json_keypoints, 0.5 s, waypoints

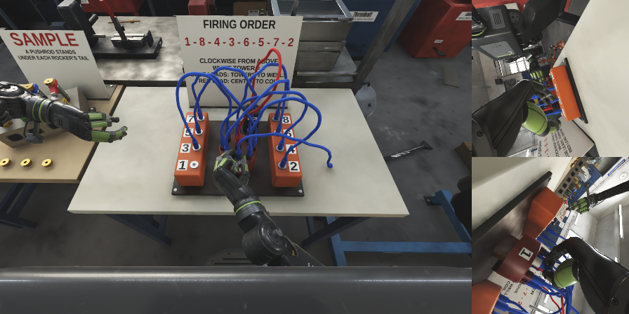R 372 -2 993, 96 -26 -6, 26 96 -1, 10, tips 15 34 124, 24 59 127, 8 59 127, -10 42 56, -22 41 51. L 473 341 1001, 55 -67 -50, 77 64 0, 40, tips 15 -19 125, 24 -74 125, 6 -74 126, -10 -40 66, -22 -40 59. Base. Head 0 57. Camera 93 2 1428, 54 0 -84, 0 -100 0
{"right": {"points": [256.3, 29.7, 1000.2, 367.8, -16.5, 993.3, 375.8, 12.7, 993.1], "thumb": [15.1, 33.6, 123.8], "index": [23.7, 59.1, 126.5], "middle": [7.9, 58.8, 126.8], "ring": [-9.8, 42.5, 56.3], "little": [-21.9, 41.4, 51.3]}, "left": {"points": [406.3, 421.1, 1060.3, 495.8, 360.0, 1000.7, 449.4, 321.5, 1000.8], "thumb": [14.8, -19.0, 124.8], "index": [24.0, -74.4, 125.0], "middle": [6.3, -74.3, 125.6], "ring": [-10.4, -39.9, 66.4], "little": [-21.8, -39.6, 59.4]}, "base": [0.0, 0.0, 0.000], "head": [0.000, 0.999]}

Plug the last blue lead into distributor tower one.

{"right": {"points": [248.4, 23.2, 1003.7, 358.7, -35.1, 997.2, 372.7, 33.0, 996.0], "thumb": [14.5, 15.0, 123.9], "index": [23.3, 78.4, 125.2], "middle": [6.8, 78.4, 125.2], "ring": [-9.8, 41.0, 62.7], "little": [-21.5, 39.5, 55.5]}, "left": {"points": [405.8, 421.2, 1060.0, 495.4, 360.0, 1000.6, 449.0, 321.6, 1000.7], "thumb": [14.7, -19.2, 124.8], "index": [24.0, -74.7, 125.3], "middle": [6.3, -74.5, 125.6], "ring": [-10.5, -40.1, 66.4], "little": [-21.6, -39.5, 59.5]}, "base": [0.1, 0.1, 0.000]}
